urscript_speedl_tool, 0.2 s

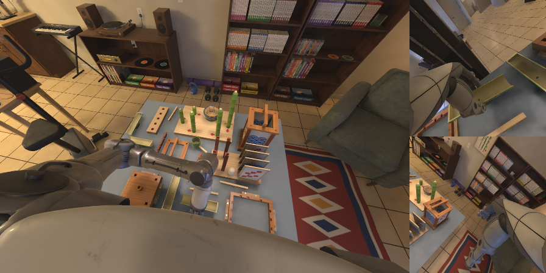R 515 181 247, 0 100 0, 3 0 100, 104, tips 9 -10 133, 25 112 135, 6 113 135, -11 113 131. L -34 696 110, 0 100 0, 25 0 97, 34, tips 14 -23 134, 25 -74 136, 7 -74 135, -11 -74 131. Base. Head 12 55. Camera 771, 0 82 57, 100 0 0

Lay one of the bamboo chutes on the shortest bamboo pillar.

speedl(in_tool([0.000, 0.000, 0.000, 0.00, 0.00, 0.00]), a=5) # right
rq_move(0) # right
set_thumb([0.000, 0.000, 0.000]) # right
set_index([0.000, 0.000, 0.000]) # right
set_middle([0.000, 0.000, 0.000]) # right
set_ring([0.000, 0.000, 0.000]) # right
speedl(in_tool([0.043, 0.056, -0.138, -0.01, -0.01, -0.32]), a=5) # left
rq_move(206) # left
set_thumb([0.000, 0.000, 0.000]) # left
set_index([0.000, 0.000, 0.000]) # left
set_middle([0.000, 0.000, 0.000]) # left
set_ring([0.000, 0.000, 0.000]) # left
set_base([0.000, 0.000, 0.00])
set_head([0.00, 0.00])
